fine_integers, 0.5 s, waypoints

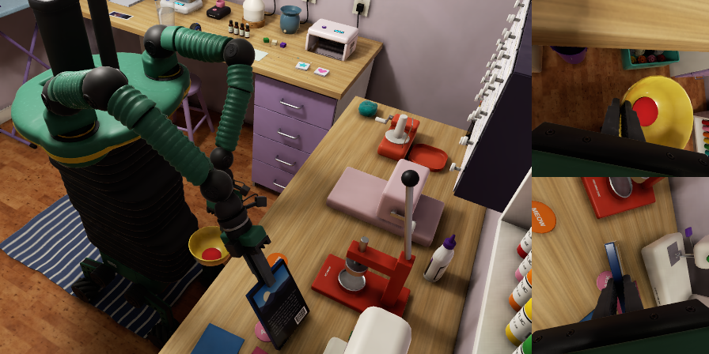R 746 -285 1002, 57 -8 -81, 81 -11 58, 13. L 501 -81 793, 27 -30 -91, -29 -93 22, 7. Base. Camera 992 -815 1868, -33 66 -68, 87 49 5
74614,-28535,100178,19768,17181,5451,1313,50086,-8069,79288,28080,-3758,4504,656,0,0,0

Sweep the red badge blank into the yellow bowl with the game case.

74562,-28779,100153,19772,17170,5487,2,50633,-18106,79575,28695,1447,5185,0,-1,-33,2
